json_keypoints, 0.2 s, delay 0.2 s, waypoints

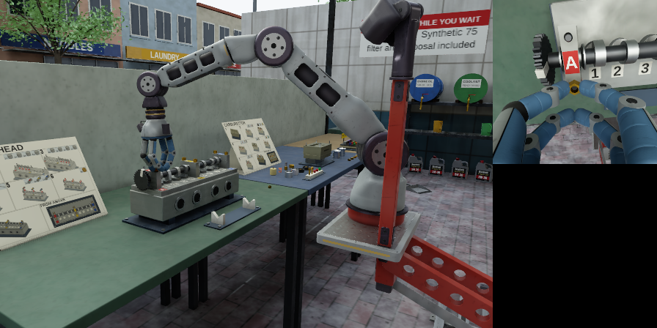R 884 291 199, -7 1 -100, -8 -100 0, 8, tips 18 -12 146, 18 12 147, -18 6 144, -18 -7 144. Base. Camera 56 1088 441, 53 -83 -20, -84 -54 2
{"arm": {"points": [892.7, 290.7, 318.2, 885.1, 305.5, 198.5, 883.0, 277.2, 198.5], "thumb": [18.4, -12.3, 146.4], "index": [18.4, 12.2, 146.8], "middle": [-18.4, 5.9, 144.4], "ring": [-18.4, -7.0, 144.5]}, "base": [0.0, 0.0, 0.000]}

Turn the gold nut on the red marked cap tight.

{"arm": {"points": [896.4, 297.5, 318.0, 899.5, 310.3, 198.3, 883.3, 298.5, 198.3], "thumb": [18.6, -5.3, 143.6], "index": [18.4, 2.0, 143.0], "middle": [-18.4, 2.5, 142.5], "ring": [-18.4, -2.9, 142.3]}, "base": [0.0, 0.2, 0.001]}
